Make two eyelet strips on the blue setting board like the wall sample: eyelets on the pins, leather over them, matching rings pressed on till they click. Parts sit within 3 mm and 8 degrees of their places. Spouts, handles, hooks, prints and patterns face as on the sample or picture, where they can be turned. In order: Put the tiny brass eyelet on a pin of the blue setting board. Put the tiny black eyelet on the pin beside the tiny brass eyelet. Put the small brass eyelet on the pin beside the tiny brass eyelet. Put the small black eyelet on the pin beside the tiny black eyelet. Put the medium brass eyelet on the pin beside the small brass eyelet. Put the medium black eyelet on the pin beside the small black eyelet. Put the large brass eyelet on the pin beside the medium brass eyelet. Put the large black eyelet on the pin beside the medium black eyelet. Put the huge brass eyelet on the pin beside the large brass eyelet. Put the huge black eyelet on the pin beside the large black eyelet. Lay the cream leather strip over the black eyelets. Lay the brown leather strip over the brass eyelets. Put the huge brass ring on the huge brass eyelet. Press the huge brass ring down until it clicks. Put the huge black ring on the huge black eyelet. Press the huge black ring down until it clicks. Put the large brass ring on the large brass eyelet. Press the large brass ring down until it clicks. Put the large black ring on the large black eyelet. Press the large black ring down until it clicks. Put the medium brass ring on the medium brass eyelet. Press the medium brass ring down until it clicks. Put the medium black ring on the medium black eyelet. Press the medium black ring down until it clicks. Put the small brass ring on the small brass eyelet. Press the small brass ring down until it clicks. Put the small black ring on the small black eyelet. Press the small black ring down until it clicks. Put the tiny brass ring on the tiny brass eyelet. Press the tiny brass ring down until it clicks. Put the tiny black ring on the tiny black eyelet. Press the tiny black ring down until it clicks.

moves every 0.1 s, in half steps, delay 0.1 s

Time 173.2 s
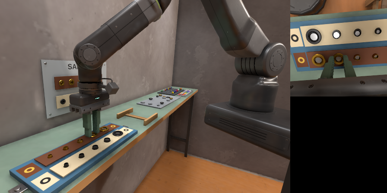C512 R464557358500600500454500411021e526429363

R517464533
R534464563500498500500
R549476588500496500500
R555490605500494500500
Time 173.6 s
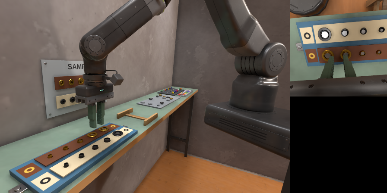C512 R467551364500600500454500411021e530423368

R559498611500494500500
R559500612500494500500
R561500612500492500500
R561500612500492500500
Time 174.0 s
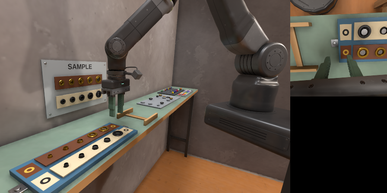C512 R479549387500600500458500409039e533416380

R559498611502492499500
R559498611502492499500
R559498611502492499500
R559500611500492500500
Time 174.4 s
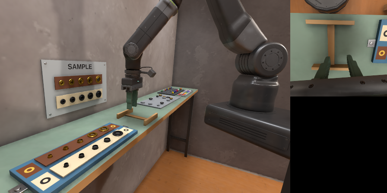C512 R492549411500600500464500407039e537412394

R559500611500492500500
R561498610502492499500
R561498610502492499500
R559498611502492499500
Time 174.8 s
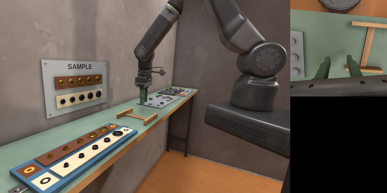C512 R504549435500600500470500405039e541410409

R559500612502492499500
R559500611502492499500
R559498611500492500500
R559498611500494500500
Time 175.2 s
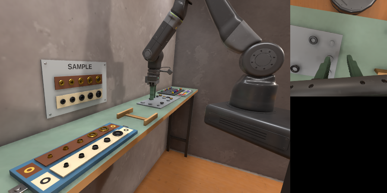C512 R516549459500600500476500403039e547410425

R561498610502494499500
R559498611502492499500
R559498611502492499500
R559500611502492499500
